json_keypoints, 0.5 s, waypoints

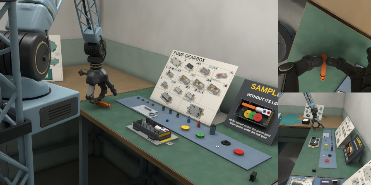R 643 229 27, 9 1 -100, 99 12 9, 5, tips 0 -16 158, 30 113 166, 0 12 160, -30 115 164. Camera -465 -759 579, 79 53 -32, 57 -82 5
{"arm": {"points": [632.2, 228.0, 146.7, 631.1, 228.0, 26.1, 655.8, 231.0, 28.5], "thumb": [0.0, -15.9, 157.9], "index": [30.3, 113.4, 165.8], "middle": [0.0, 12.4, 160.1], "ring": [-30.3, 115.2, 164.5]}}

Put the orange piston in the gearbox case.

{"arm": {"points": [620.5, 141.0, 185.6, 621.8, 141.0, 65.1, 641.8, 140.8, 67.0], "thumb": [0.0, -7.8, 154.0], "index": [30.3, 106.0, 170.6], "middle": [0.0, -0.1, 153.7], "ring": [-30.3, 105.8, 170.7]}}
